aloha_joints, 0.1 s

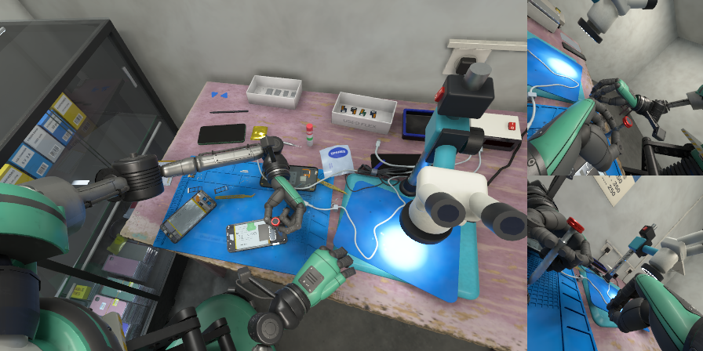R joints 24 21 -61 106 -42 -53 67, 495 46 50, 61 10 -79, 76 24 61, 0, tips 13 40 123, 21 48 125, 4 50 125, -12 51 122, -28 53 109. L joints 38 36 -38 61 128 -96 -20, 407 151 83, -81 -57 -15, -58 82 3, 0, tips 18 -38 106, 19 -54 107, 7 -45 63, -10 -43 56, -22 -41 51. Torso joints 245. Camera 362 -77 694, 13 52 -84, 88 -45 -15
[0.669, 0.623, -0.672, 1.057, 2.233, -1.675, -0.348, 0.00, 0.018, -0.038, 0.106, 0.019, -0.054, 0.107, 0.007, -0.045, 0.063, -0.010, -0.043, 0.056, -0.022, -0.041, 0.051, 0.418, 0.361, -1.072, 1.847, -0.728, -0.930, 1.169, 0.00, 0.013, 0.040, 0.123, 0.021, 0.048, 0.125, 0.004, 0.050, 0.125, -0.012, 0.051, 0.122, -0.028, 0.053, 0.109, 0.245]

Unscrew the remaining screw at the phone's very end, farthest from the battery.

[0.671, 0.620, -0.673, 1.050, 2.231, -1.678, -0.352, 0.00, 0.020, -0.053, 0.097, 0.022, -0.039, 0.097, 0.007, -0.045, 0.063, -0.011, -0.043, 0.056, -0.021, -0.041, 0.052, 0.418, 0.361, -1.072, 1.847, -0.728, -0.930, 1.169, 0.00, 0.015, 0.042, 0.123, 0.022, 0.050, 0.125, 0.004, 0.050, 0.125, -0.012, 0.051, 0.122, -0.028, 0.053, 0.109, 0.245]
